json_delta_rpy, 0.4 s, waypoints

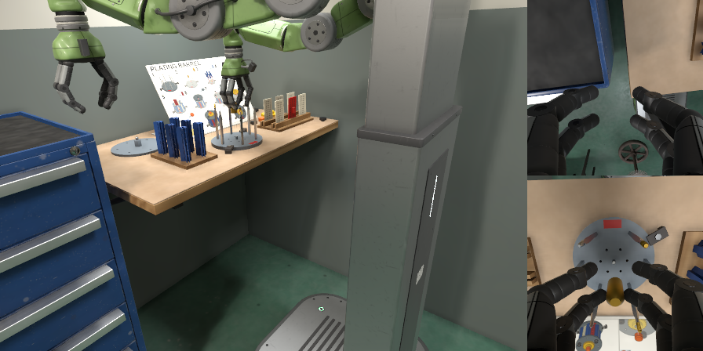R 504 -144 941, 0 1 -100, 0 100 1, 38, tips 18 -27 147, 18 27 146, -18 17 148, -18 -18 148. L 467 355 1036, 0 0 -100, -16 -99 0, 37, tips 18 27 147, 18 -26 146, -18 -26 146, -18 26 146. Base. Camera -315 698 1179, 59 -70 -40, -77 -63 -4

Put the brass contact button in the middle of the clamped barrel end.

{"right": {"position": {"x": -1.4, "y": -1.2, "z": -45.4}, "rotation": {"roll": 0.1, "pitch": -0.2, "yaw": 0.2}, "index": {"index_x": 0.0, "index_y": 0.3, "index_z": 0.1}, "middle": {"middle_x": 0.0, "middle_y": -3.1, "middle_z": -0.8}, "ring": {"ring_x": 0.0, "ring_y": 3.7, "ring_z": -1.0}}, "left": {"position": {"x": 0.1, "y": -0.7, "z": 0.2}, "grip": 0.29, "index": {"index_x": 0.0, "index_y": -0.3, "index_z": 0.1}, "middle": {"middle_x": 0.0, "middle_y": -0.3, "middle_z": 0.1}, "ring": {"ring_x": 0.0, "ring_y": 0.3, "ring_z": 0.1}}, "base": {"forward": -0.4, "left": -0.7, "turn_left": 0.0}}
